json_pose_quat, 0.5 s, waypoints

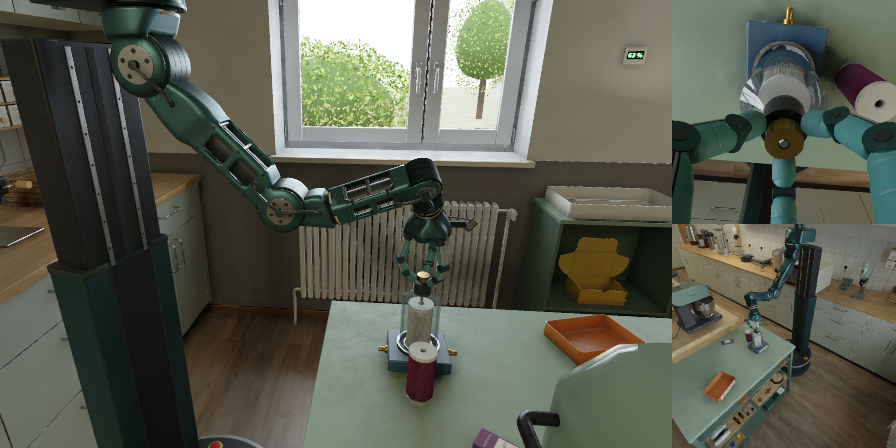R 557 210 218, 0 0 -100, -13 -99 0, 30, tips 0 -24 152, 20 12 152, -20 11 151. Base. Camera 680 -601 640, -35 87 -35, 93 38 0
{"arm": {"position": [0.557, 0.210, 0.218], "rotation": [0.002, 0.998, -0.063, 0.000], "gripper": 0.030, "thumb": [0.000, -0.024, 0.152], "index": [0.020, 0.012, 0.152], "middle": [-0.020, 0.011, 0.151]}, "base": [0.000, 0.000, 0.000]}

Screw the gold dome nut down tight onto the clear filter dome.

{"arm": {"position": [0.558, 0.209, 0.219], "rotation": [0.003, 0.948, 0.318, 0.001], "gripper": 0.035, "thumb": [0.000, -0.026, 0.153], "index": [0.023, 0.013, 0.152], "middle": [-0.022, 0.013, 0.152]}}
